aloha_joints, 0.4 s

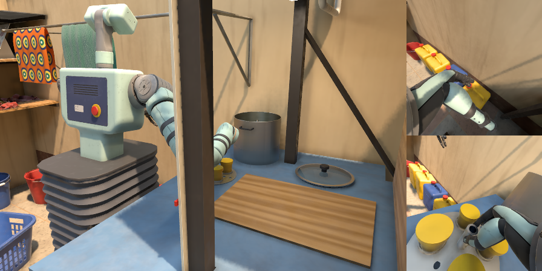R joints -20 45 13 125 95 -72 9, 305 -318 824, -10 33 -94, 92 38 4, 8, tips 13 26 104, 13 54 105, 5 38 53. L joints 25 11 -30 132 49 -144 172, 435 80 929, 44 -57 -70, -47 -81 36, 81, tips 13 10 103, 18 -89 104, 3 -90 105. Torso joints 246. Base. Camera -728 -906 1298, 82 50 -29, 52 -86 -2
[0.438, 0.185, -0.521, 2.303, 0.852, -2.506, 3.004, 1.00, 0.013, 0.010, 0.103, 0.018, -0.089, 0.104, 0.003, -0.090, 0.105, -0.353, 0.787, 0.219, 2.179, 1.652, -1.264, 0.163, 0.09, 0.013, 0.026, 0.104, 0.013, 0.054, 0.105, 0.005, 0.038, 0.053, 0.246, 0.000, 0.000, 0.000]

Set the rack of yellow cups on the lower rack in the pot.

[0.436, 0.189, -0.522, 2.306, 0.851, -2.502, 3.004, 1.00, 0.013, 0.010, 0.103, 0.018, -0.089, 0.104, 0.003, -0.090, 0.105, -0.354, 0.792, 0.238, 2.201, 1.664, -1.285, 0.190, 0.00, 0.017, 0.058, 0.089, 0.019, 0.024, 0.090, 0.005, 0.038, 0.053, 0.246, 0.000, 0.000, 0.000]
